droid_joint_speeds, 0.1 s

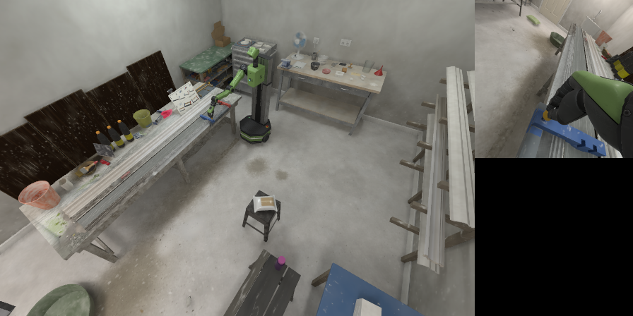R joints 60 -3 37 -60 -2, 767 -111 812, 1 1 -100, 100 8 1, 0, tips 15 42 124, 22 52 125, 4 50 125, -13 51 122. Torso joints 600. Base. Camera 2014 1524 2388, -46 -45 -76, -67 74 -4

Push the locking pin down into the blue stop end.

[0.03, 0.01, -0.20, 0.17, 0.00, 1.00, 0.000, 0.000, 0.000, 0.000, 0.000, 0.000, 0.000, 0.000, 0.000, 0.000, 0.000, 0.000, -0.001, 0.000, 0.000, 0.00]
